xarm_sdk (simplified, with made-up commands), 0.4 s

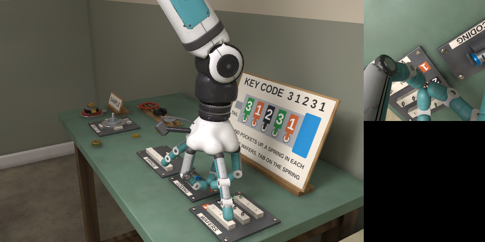R 584 -202 50, -7 0 -100, 99 -12 -7, 7, tips 0 -11 132, 113 -37 129, 7 9 133, -7 10 133, -113 -37 129. Base. Camera 173 -657 426, 57 74 -36, 80 -61 0
arm.set_servo_cartesian([583.5, -201.8, 50.4, -176.0, 0.3, 83.1])
arm.set_gripper_position(40)
arm.move_thumb(0.0, -11.2, 132.4)
arm.move_index(112.7, -36.6, 129.0)
arm.move_middle(7.0, 9.4, 132.9)
arm.move_ring(-7.5, 9.6, 133.2)
arm.move_little(-112.6, -36.6, 129.0)
base.move(0.0, 0.0, 0.0)

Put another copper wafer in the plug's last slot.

arm.set_servo_cartesian([603.6, -134.1, 50.4, -180.0, 0.2, 82.9])
arm.set_gripper_position(36)
arm.move_thumb(0.0, -11.4, 132.5)
arm.move_index(113.0, -36.8, 128.8)
arm.move_middle(6.0, 9.5, 132.6)
arm.move_ring(-7.0, 9.3, 132.9)
arm.move_little(-112.3, -36.6, 129.5)
base.move(0.0, -0.1, 0.0)
